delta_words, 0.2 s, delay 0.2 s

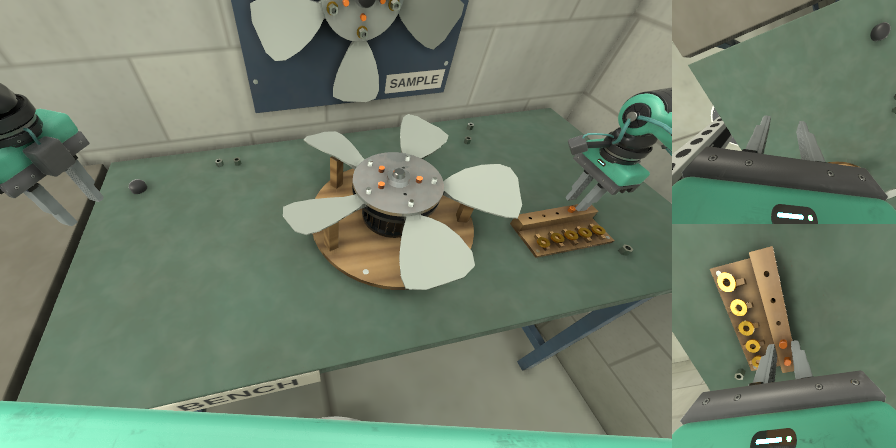R 528 481 470, -1 100 0, -18 0 98, 22. L -376 327 310, 0 100 0, 30 0 96, 40. Base. Head 3 50. Camera 532, 0 77 64, 100 0 0

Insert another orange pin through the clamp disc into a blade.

R down 23 away 1 tipaway 0 L right 0 tipaway 0 B500500500 E499500
